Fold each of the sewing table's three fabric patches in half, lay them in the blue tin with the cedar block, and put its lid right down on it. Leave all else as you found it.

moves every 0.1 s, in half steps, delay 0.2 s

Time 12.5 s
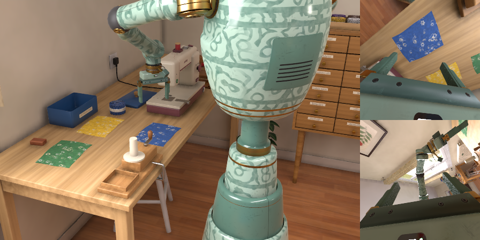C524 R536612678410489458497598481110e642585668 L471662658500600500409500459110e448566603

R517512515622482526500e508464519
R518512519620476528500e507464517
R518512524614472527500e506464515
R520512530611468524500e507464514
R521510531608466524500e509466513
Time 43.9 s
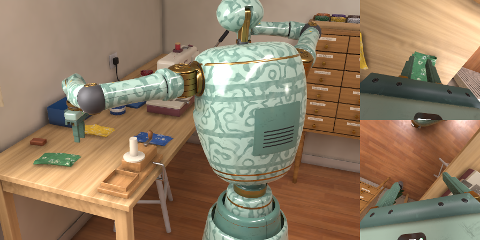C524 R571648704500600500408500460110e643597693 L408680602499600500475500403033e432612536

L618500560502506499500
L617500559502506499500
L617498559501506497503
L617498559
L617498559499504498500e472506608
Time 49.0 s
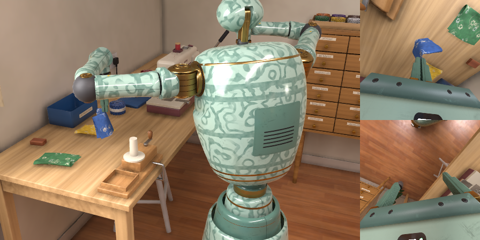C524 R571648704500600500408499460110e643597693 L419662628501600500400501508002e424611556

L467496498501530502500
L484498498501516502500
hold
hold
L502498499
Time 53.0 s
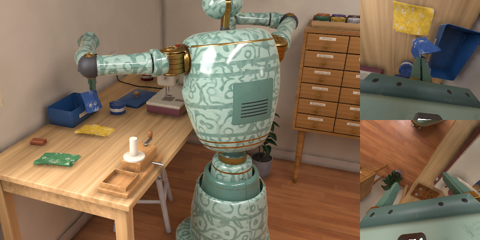C524 R561648766500600499408499460110e633597755 L399660689500600500407500537002e414611619

B504499499
hold
hold
hold
hold
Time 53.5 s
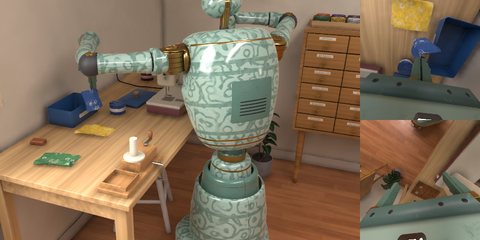C524 R561648768500600500408499460110e633597757 L399660692500600500407500537002e414611622

hold
hold
hold
hold
hold
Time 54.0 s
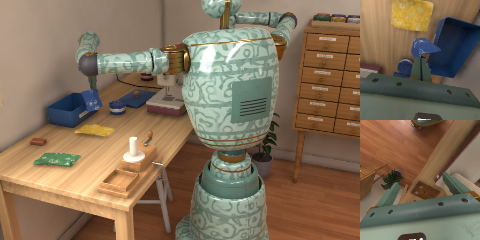C524 R561648768500600500408499460110e633597757 L399660692500600500407500537002e414611622

hold
hold
hold
hold
hold
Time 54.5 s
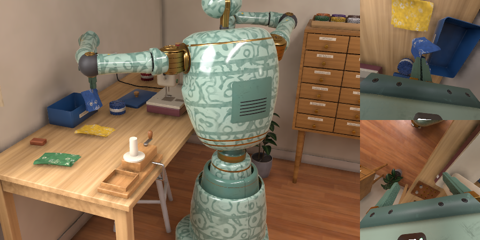C524 R561648768500600500408499460110e633597757 L399660692500600500407500537002e414611622

hold
hold
hold
hold
hold
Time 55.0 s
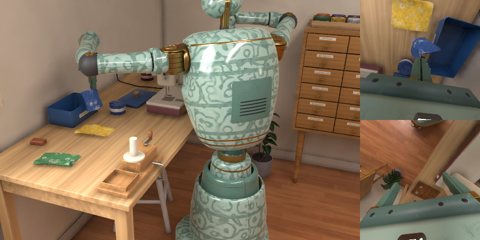C524 R561648768500600500408499460110e633597757 L399660692500600500407500537002e414611622

L491510501
L481522503
L467536505
L460546505
L457550507
L456548510
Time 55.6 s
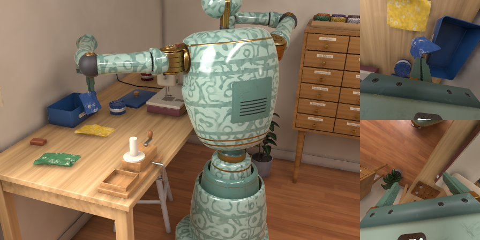C524 R561648768500600500408499460110e633597757 L395665693501600500407501537002e414612623

L456548510
L458546514499500503500
L457544515502500506500
L454542517504500509500
L454540517505500511500
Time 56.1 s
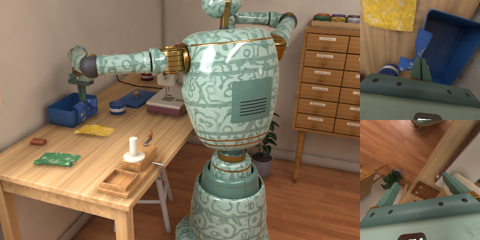C524 R561648768500600500408499460110e633597757 L384678696501600500407501537002e413616630

L454540517505500514500
L454540517506500515500
L456538517506500515500
L462536516506500513500
L466532514506500513500
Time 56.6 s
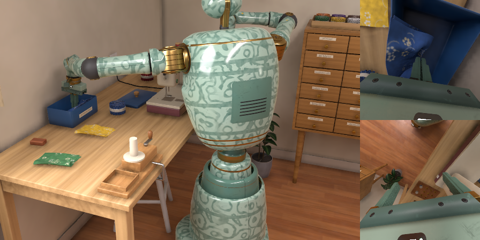C524 R561648768500600500408499460110e633597757 L371690701491600503407491536002e413620638

L472526509505500511500
L478522507504500509500
L489512505
hold
hold
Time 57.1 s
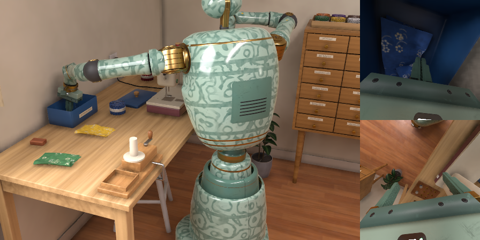C524 R561648768500600500408499460110e633597757 L363698704482598507409480536002e413624643

hold
hold
L500498500500500500510
L497496499500500500517
L497494499
L498488501
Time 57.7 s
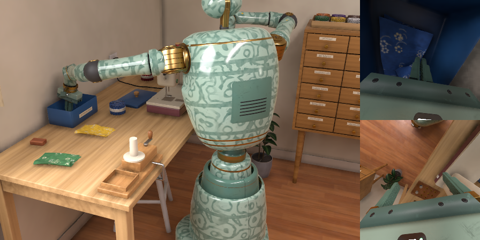C524 R561648768500600500408499460110e633597757 L362699704481598508409479536012e413625643

L503472501
L511458498499500498490
L539466490494500487500
L568484486492500477485e497482488
L573504487490500475500
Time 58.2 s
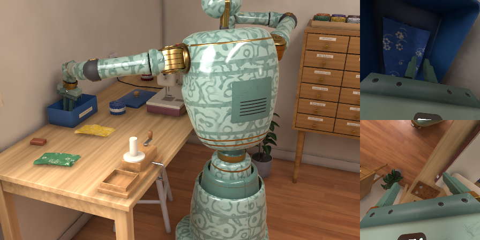C524 R561648768500600500408500460110e633597757 L363693704481598507409480536015e413623642

L565516485492500477500
L541532489494500485500
L515538497
L496530512
L485518524
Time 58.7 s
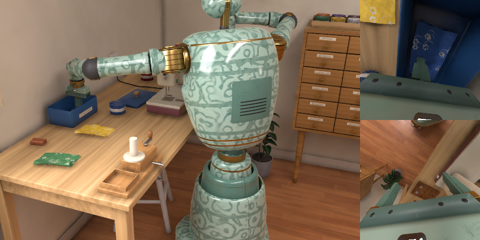C524 R561648768500600500408499460110e633597757 L378696701500600500407500537000e413622640

L479506533501500502500
L477500537501500504500
L476498540503500512500
L473496542508500519500
L471496543511500527500
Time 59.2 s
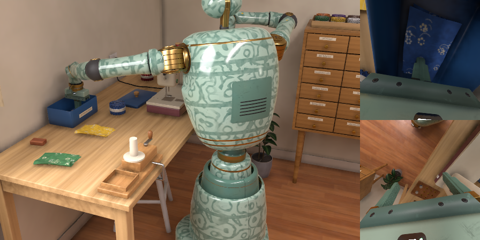C524 R561648768500600500408500460110e633597757 L375700707499600500407499536000e414625649

L473492542511500531500
L480476535510500525500
L487456521508500516510
L497442495501500502509
L506434469495500489519
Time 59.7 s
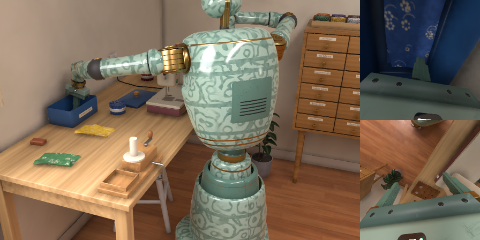C524 R561648768500600500408500460110e633597757 L368696719477597509410475535000e414624652

L515434444490500475500
L518436427488500467518
L515450437490500471500
L511466456493500478500
L509484477
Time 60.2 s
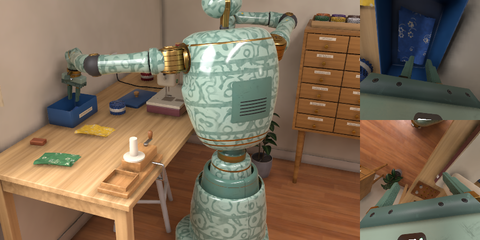C524 R561648768500600500408499460110e633597757 L370681709490599504407489536030e413619646

L503494491497500495500
hold
hold
hold
hold
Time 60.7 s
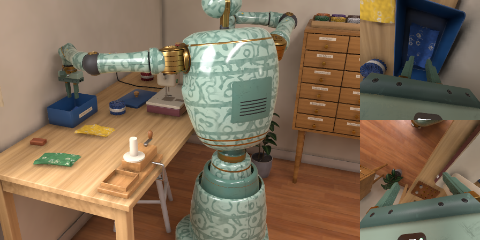C524 R561648768500600500408499460110e633597757 L371677703500600500407500536030e412617644

hold
L501498497
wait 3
L506498491500492500500
L513496479500480500503
L524492460501462502500
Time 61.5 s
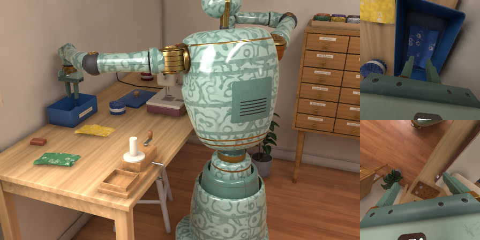C524 R561648768500600500408499460110e633597757 L371676703500600500407500536030e412617643

L535488445501444502500
L543488435502434499500
L547492430501430497500
L549496426499428498500
L550500428499428498503
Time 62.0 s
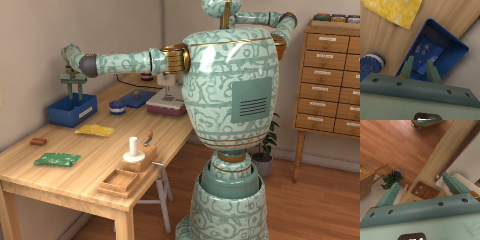C524 R561648768500600500408499460110e633597757 L378674692499600500400499499033e413615629

L553504425502428499500
L553508425502428499500e530492419
L555512424499428498500e535496423
L555516427499428498500e541492424
L553514428501432497500
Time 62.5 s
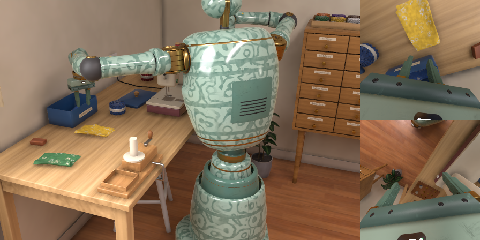C524 R561648768500600500408499460110e633597757 L391675673499600500422500438036e419611606

L547514434501438497500
L535510452500454500500
L523506470500470500500
L510502486
L504500495499496498500
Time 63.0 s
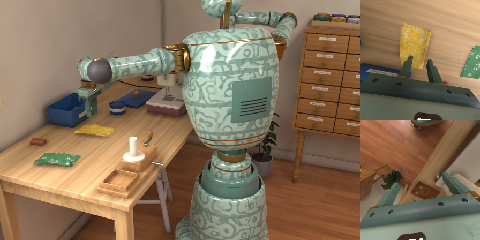C524 R561648768500600499408499460110e633597757 L404679656500600500468500405036e429608590

hold
hold
L496512498
L492528498
L486550497500502500500
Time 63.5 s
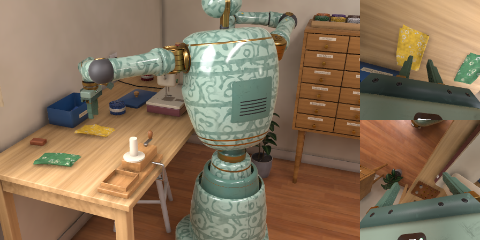C524 R561648768500600500408499460110e633597757 L405679654500600500474500403036e430607589

L483566497e487516516
L485568496e487518516
L489558498
L494542499
L499532498501500502489
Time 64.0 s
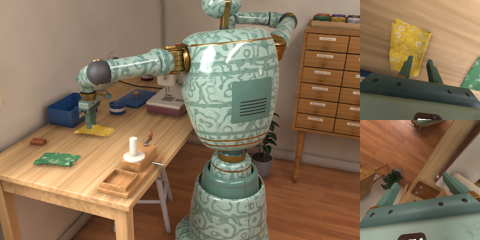C524 R561648768500600500408499460110e633597757 L401694653500600500473500404036e427611593

L502516499
L502504499500500500488
hold
L500500500500500500487
hold
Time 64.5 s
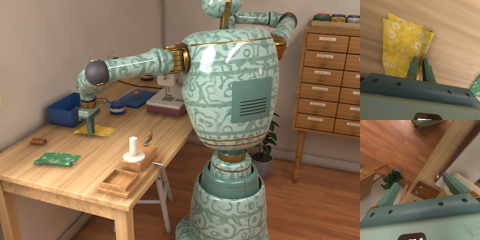C524 R561648768500600500408499460110e633597757 L401700653500600500473500404012e426611595

hold
hold
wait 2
L499484498
L499466498
L502442499
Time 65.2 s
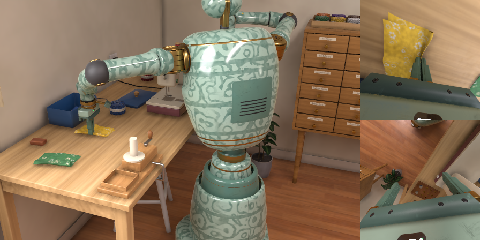C524 R561648768500600500408499460110e633597757 L401700653500600500473500404002e426611595

L501424497
L498414494e521492474
L497410492e519494478
L496412498500506500500e511492488
L497424507499514498500e502492496
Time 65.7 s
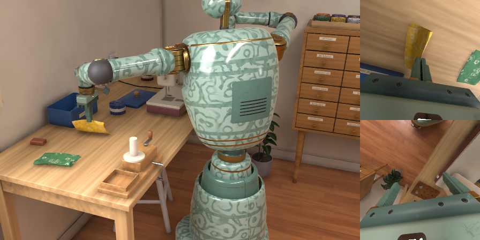C524 R561648768500600500408500460110e633597757 L400682652500600500473500404002e430609590

L497450521499532498500e489500512
L496478534500550500500e479508526
L497492543500560500500e475508531
L498496547500562500500e473512535
L498498550500560500500
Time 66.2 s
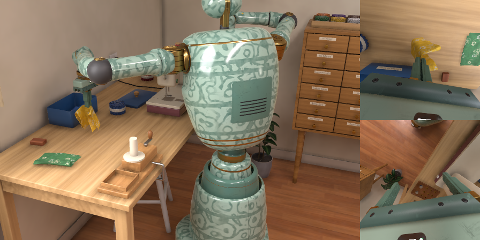C524 R561648768500600500408500460110e633597757 L400668657500600500448500415002e429608590

L498498550500560500500
L498500550500560500500
L498498550500562500500
L498498550501562502500
L499498549501562502500
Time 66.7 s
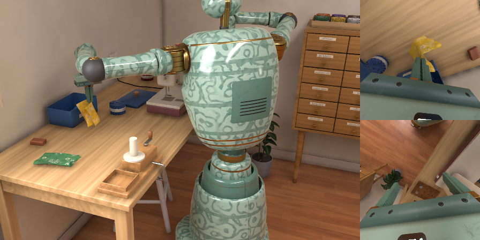C524 R561648768500600500408500460110e633597757 L399668670500600500410500456002e422610601

L499498549500560500500
L498498547500560500500
L498498547500558500500
L499498544500554500500
L498498533500540500500
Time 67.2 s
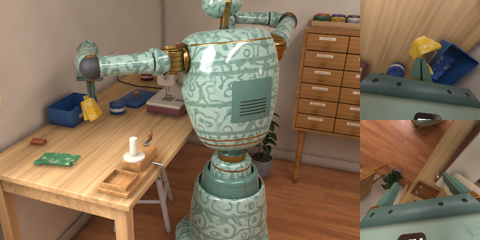C524 R561648768500600500408500460110e633597757 L398668685500600500401500516002e416612615

L499500520502526499500
hold
L501498502501504502500
hold
L502498499500500500500
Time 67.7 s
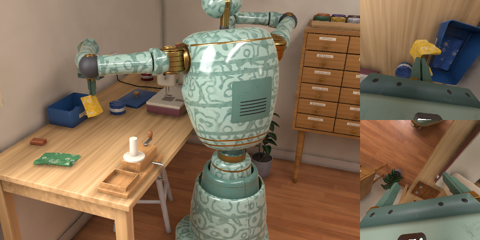C524 R561648768500600500408500460110e633597757 L398668690500600500407500536002e414612620

L501500497
L499500498
hold
hold
hold
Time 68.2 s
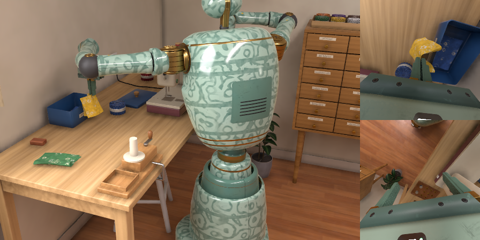C524 R561648768500600500408499460110e633597757 L398668690500600500407500537002e414612619

hold
hold
hold
hold
hold
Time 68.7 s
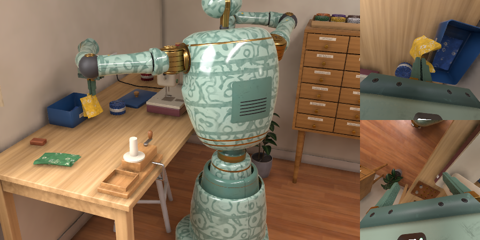C524 R561648768500600500408499460110e633597757 L398668690500600500407500537002e414612620

hold
hold
hold
hold
hold
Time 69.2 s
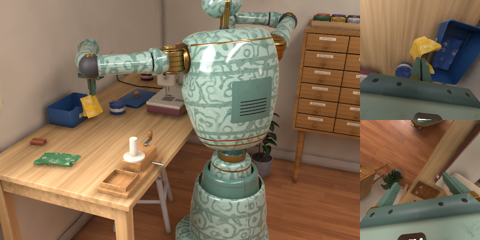C524 R561648768500600500408499460110e633597757 L398668690500600500407500537002e414612620

hold
hold
hold
hold
hold
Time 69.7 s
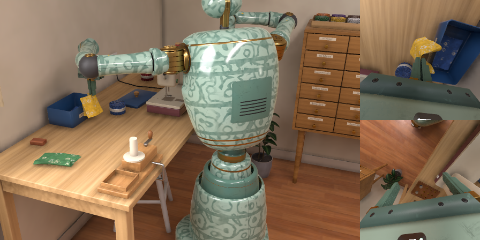C524 R561648768500600500408499460110e633597757 L398668690500600500407500537002e414612620

hold
L488506503
L475514510
L460524515
L450530519
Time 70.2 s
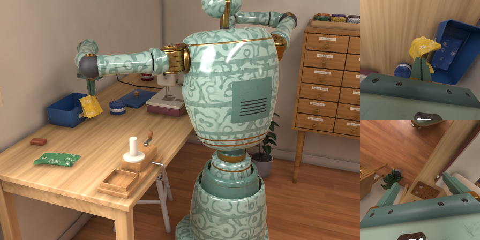C524 R561648768500600500408499460110e633597757 L396669691500600500407500537002e414613620

L447536519
L450540519
L452542518501500504500
L452542518503500508500e496508534
L450538519505500511500
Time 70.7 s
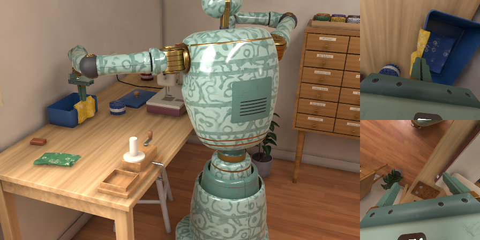C524 R561648768500600500408499460110e633597757 L384678696501600500407501537002e413615629

L447536519506500515500
L449538517506500515500
L452536518507500517500
L458534516506500515500
L463530513505500514500
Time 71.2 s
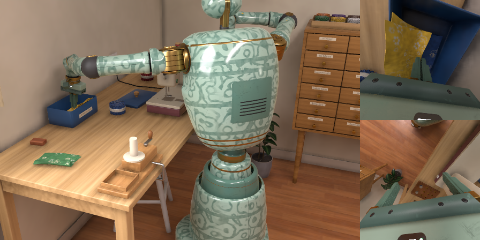C524 R561648768500600500408499460110e633597757 L370689701491600504407490536002e412619638

L470524513505500511500
L477520508504500509500
L488512503
L496502501
hold
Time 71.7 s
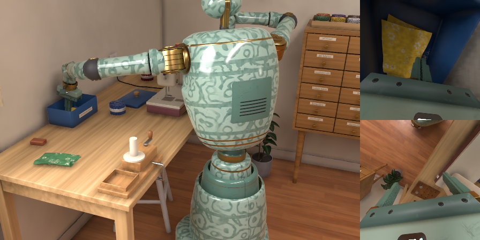C524 R561648768500600500408499460110e633597757 L362696704481598507409480535002e413623643

hold
L500498500500500500510
L498498501500500500517
L498494501
L498488501
L499472498
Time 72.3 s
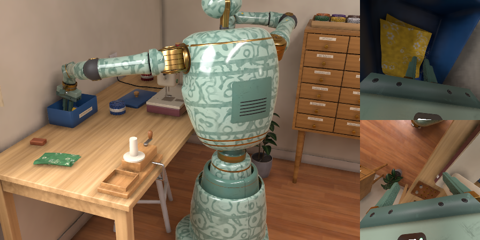C524 R561648768500600500408499460110e633597757 L362696704481598507409479535019e413623644

L502456499502500499504
L513438494497500492500
L525428488494500485503
L535422477493496478500
L539422457492490477500
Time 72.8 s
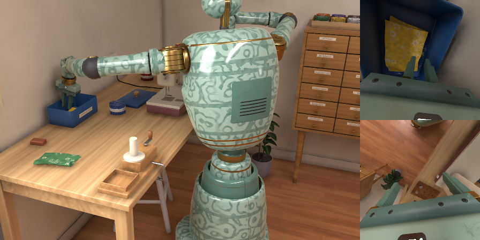C524 R561648768500600500408500460110e633597757 L362687704483598507408481536023e412620642

L534448422495472482500
L523482388499452491503
L516502371499442496500
L516506371501442497500
L516508373501444497500
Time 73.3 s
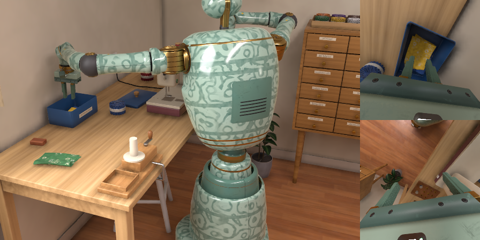C524 R561648768500600499408499460110e633597757 L370673688496600501402496517029e413614628

L515510369499442498503e538488399
L515510369499442498500
L516510371501442497500
L516508371501444497500
L515506372501444497503e557490428
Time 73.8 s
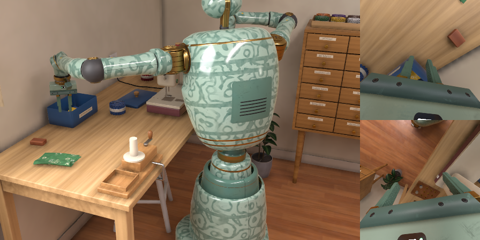C524 R561648768500600499408499460110e633597757 L374675655497600500406497466032e422611600

L514508375501444497500
L514510375501444497500
L513508373499444498500e554488451
L514506375500444500500e553492457
L515506379500446500500e546494464
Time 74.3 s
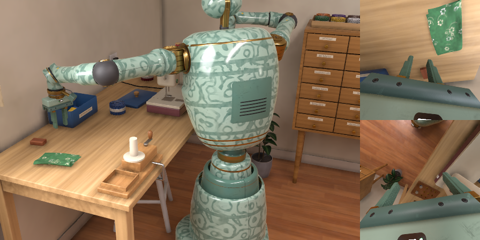C524 R561648768500600499408499460110e633597757 L377677621499600500436500423035e437607582

L514506392499452498503e540494473
L510506421499466498500e523498484
L506504448500478500500
L502500474500490500500
hold
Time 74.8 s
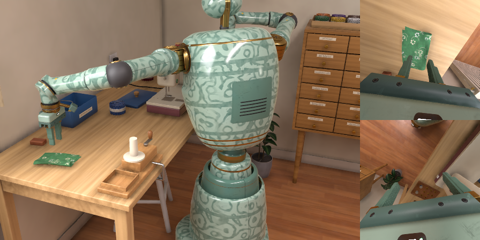C524 R561648768500600500408499460110e633597757 L380679591500600500477500403038e448606573

hold
hold
hold
hold
hold
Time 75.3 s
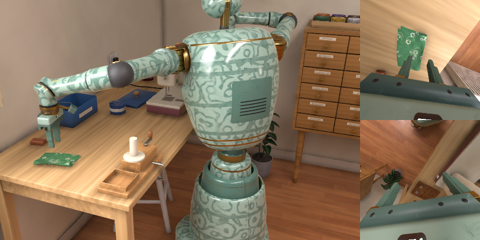C524 R561648768500600500408500460110e633597757 L381679589500600500480500402038e449605573

hold
L500500500
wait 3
L496512501
L493528500500498500500
L486550500
L480566499
L483566500e475540517
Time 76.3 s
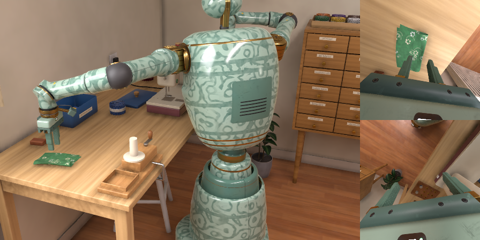C524 R561648768500600500408499460110e633597757 L379683589500600500481500402038e447607574

L489558498
L497544499
L499532498498500501487
L500516500
L500504500500500500476
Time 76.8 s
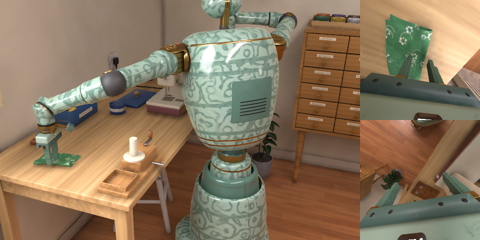C524 R561648768500600500408499460110e633597757 L376699589500600500481500402038e442615578

hold
L502500499500498500487
hold
L500498500500500500500
L500498500
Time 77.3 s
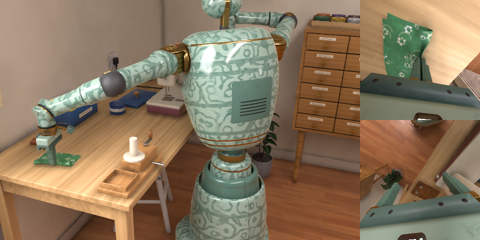C524 R561648768500600500408499460110e633597757 L376700589500600500482500402002e441616578

hold
hold
L500484500
L500466500
L501442497
L499422496
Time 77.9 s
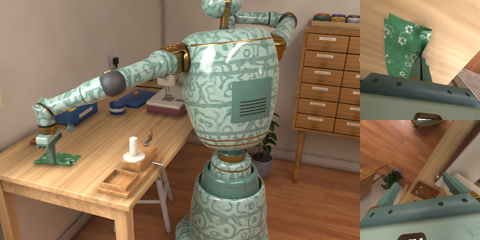C524 R561648768500600500408500460110e633597757 L376698589500600500481500402002e441615578

L500408493e518466488
L500408493500502500500e513468491
L503412505500508500500e513468494
L506426527502518499500
L512454564502534499500
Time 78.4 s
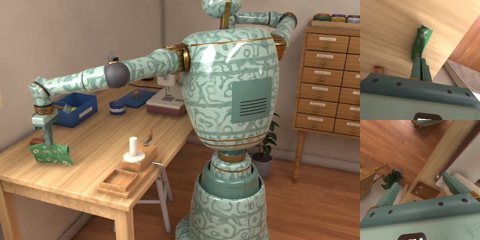C524 R561648768500600500408500460110e633597757 L376674588500600500479500402002e446605575

L519482596500548500500
L523498612500554500500e487502509
L524500614502556499500e477508516
L525498616502556499500e470510520
L524500614502556499500e465510526
